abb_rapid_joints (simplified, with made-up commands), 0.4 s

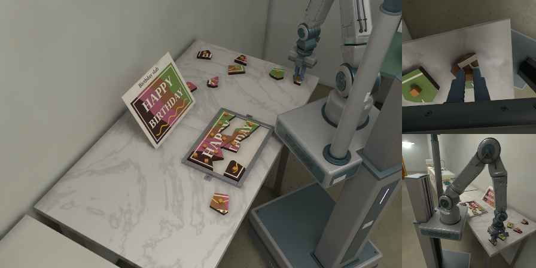R joints 16 32 6 135 -14 13 65, 402 -67 28, 0 0 -100, -89 -46 0, 12. Torso joints 592. Base. Camera -635 915 1124, 61 -30 -73, -44 -90 0
MoveAbsJ [16.2,32.1,5.8,135.1,-14.2,13.4,65.3], v10, fine, tool0;
g_MoveTo 12.1;
Set_torso [591.8];
Set_base [0.0,0.0,0.0];

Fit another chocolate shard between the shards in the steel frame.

MoveAbsJ [17.3,30.4,7.0,135.3,-14.5,15.0,65.1], v20, fine, tool0;
g_MoveTo 11.2;
